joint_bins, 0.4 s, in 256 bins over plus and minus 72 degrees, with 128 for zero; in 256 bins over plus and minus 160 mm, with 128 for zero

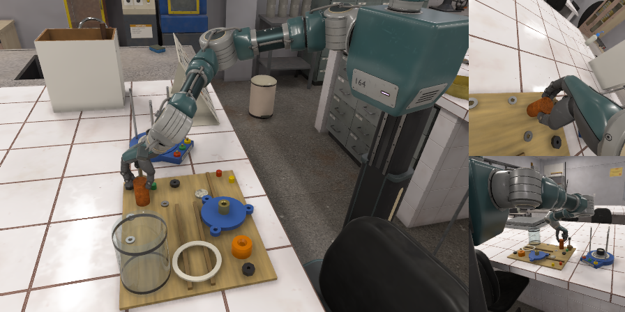R joints 74 37 -95 82 41 -81 105, 637 -219 81, 0 -1 -100, 64 -77 0, 32, tips 15 23 124, 24 69 125, 6 70 125, -10 40 62, -21 40 56. Torso joints 811. Base. Camera 785 511 644, -43 -72 -55, -87 49 4

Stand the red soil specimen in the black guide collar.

132 129 126 131 131 126 128 44 128 128 128 128 128 128 128 127 128 128 128 126 127 128 126 127 128 128 128
